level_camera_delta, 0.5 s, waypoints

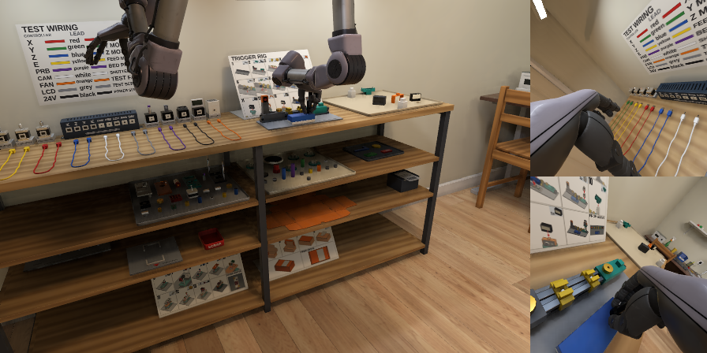R 160 331 1451, -1 100 1, 75 0 66, 12, tips 15 33 124, 22 60 126, 5 60 125, -12 41 61, -27 39 55. L -496 95 1180, -25 97 -4, 97 25 -6, 96, tips 15 12 123, 26 -105 124, 5 -106 125, -16 -106 122, -40 -102 103. Base. Camera 1236, -2 39 92, 100 5 0

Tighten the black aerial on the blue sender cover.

R501500500498575499488t500503499i500498499m500499500r500500501l500500500 L500500500500500500500 B500500500
